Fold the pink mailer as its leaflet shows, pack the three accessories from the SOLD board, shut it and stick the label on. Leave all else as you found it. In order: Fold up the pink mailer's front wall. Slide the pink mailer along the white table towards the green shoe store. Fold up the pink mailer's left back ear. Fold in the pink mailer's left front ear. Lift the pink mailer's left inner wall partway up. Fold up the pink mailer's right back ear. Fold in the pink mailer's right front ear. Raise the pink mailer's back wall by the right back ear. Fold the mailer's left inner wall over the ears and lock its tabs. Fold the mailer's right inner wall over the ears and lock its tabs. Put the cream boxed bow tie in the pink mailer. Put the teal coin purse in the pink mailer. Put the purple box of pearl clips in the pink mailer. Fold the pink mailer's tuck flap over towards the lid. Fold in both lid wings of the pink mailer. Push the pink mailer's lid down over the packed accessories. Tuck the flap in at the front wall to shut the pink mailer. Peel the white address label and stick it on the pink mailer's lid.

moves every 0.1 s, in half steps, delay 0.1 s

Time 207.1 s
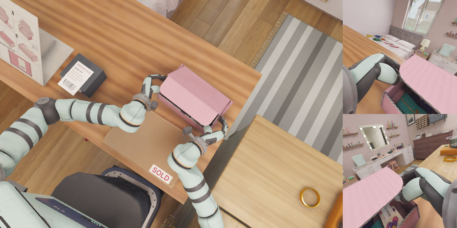C576 R540719299512548587599500487023t513522604i518558605m503557606e538726201 L498719332581547534538501408001t515466603i519452606m503454604e399712301

R496478463t500497500i500503500m500503499e480522476
R503472458497494503500t500491500i500508500m500509499e486516468
R513472460493486506500t500486500i500514500m500514500e498506464
R527478473492478509500t500483500i500517500m500517500e508498466 L498504499
R536484487488472512500t500481500i500517500m500518500e526482470
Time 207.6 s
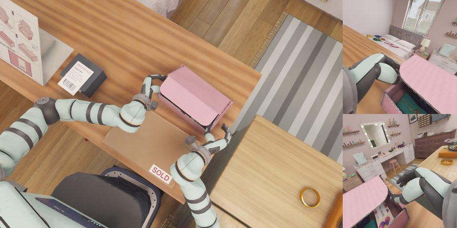C576 R542714290504551586600503494042t512512604i518567605m504567605e536729192 L498719332581547534538501408001t516466604i519452606m503454604e399713301

R538484493485470513500t501484500i500515500m500518500
R537486496486470516500t500486499i500511500m500514500
R534488502486470516500
R532490507488470517500i500504499
R529496515488472519500
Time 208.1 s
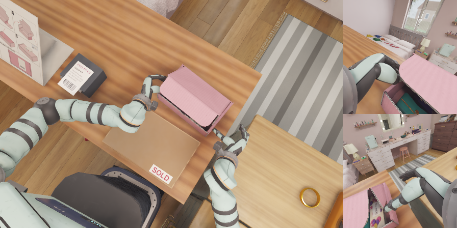C576 R550711289475559576597517519080t513491604i518587605m504588605e546719187 L498719332581547534538501408000t516466604i519452606m503454604e399713301

R523498521487472520500t500499500
R518502528487474520500
R515504535487474520500
R514508539488474523500 Lt499490496i498510496
R514508539488476523500
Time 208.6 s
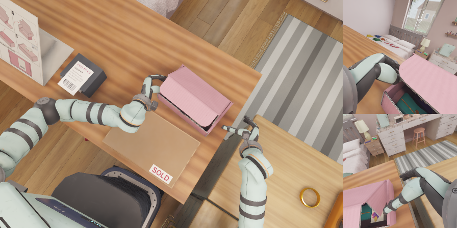C576 R556712296442559556581540542080t512490603i518589604m504589605e555708195 L498719332581547534538501408000t516466604i519452606m503454604e399713301

R512508538488476523500
R511508540488476523500
R513508541487476520500
R513508541487476520500
R512508538489478519500
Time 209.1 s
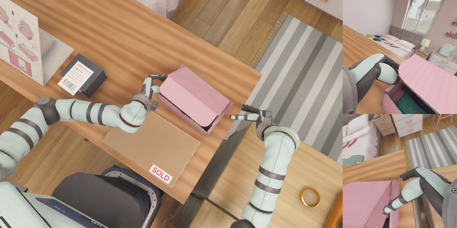C576 R560715306419549532558562552080t512490603i518589604m504589605e554699216 L498719332581547534538501408000t515466604i518452606m503454604e399713301

R509508530490480518500
R505504519493488512500
R500502511496494505500
hold
hold
